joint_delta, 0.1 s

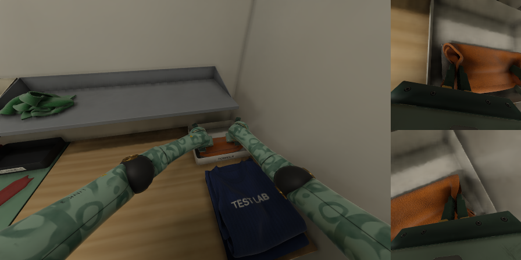R joints 59 8 -39 40 29 -69 -136, 705 -244 52, 53 -22 -82, -5 -97 23, 8. L joints 68 -11 -76 31 53 -56 -108, 658 -46 55, 54 -14 -83, 3 -98 18, 8. Torso joints 364. Base. Head 0 40. Camera 142 0 610, 76 0 -64, 0 -100 0

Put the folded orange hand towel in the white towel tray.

R510490498463502517489497 L500481504456508519472497 B500500500
